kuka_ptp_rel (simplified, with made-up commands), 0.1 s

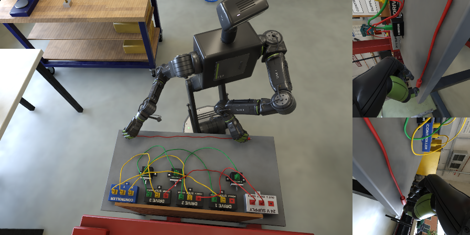R joints -41 12 49 130 -3 -61 -16, 140 -611 30, -31 -71 -64, 92 -39 -1, 11, tips 15 28 125, 15 65 125, 6 43 74, -10 40 66, -22 39 59. L joints 84 -10 -123 109 46 -115 89, 357 24 29, 25 73 -64, -94 33 1, 11, tips 15 -28 125, 15 -65 126, 7 -44 74, -10 -40 66, -21 -39 59. Torso joints 456. Base. Camera 718 -380 1137, -47 6 -88, 26 96 -8

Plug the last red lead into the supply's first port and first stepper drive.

R: PTP_REL {A1 -0.46, A2 0.29, A3 -1.14, A4 -0.94, A5 -1.50, A6 0.91, A7 1.91}
R: GRIP(11.3)
L: PTP_REL {A1 -1.10, A2 0.20, A3 -0.31, A4 -0.63, A5 -1.13, A6 0.01, A7 -0.30}
L: GRIP(11.5)
